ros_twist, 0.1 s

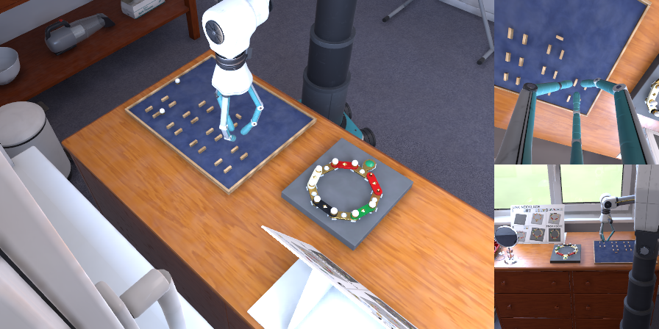R 321 -476 70, 0 0 -100, 97 22 0, 21, tips 0 -17 199, 14 8 199, -15 8 199. Base. Camera 998 -736 837, -58 24 -78, 42 91 -3

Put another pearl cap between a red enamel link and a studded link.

twist: {linear: {x: -0.203, y: -0.116, z: -0.002}, angular: {x: -0.01, y: 0.03, z: 0.25}}
gripper: {position: 0.021}
thumb: {thumb_x: 0.000, thumb_y: 0.000, thumb_z: 0.000}
index: {index_x: 0.000, index_y: 0.000, index_z: 0.000}
middle: {middle_x: 0.000, middle_y: 0.000, middle_z: 0.000}
cmd_vel: {linear: {x: 0.000, y: 0.000}, angular: {z: 0.00}}
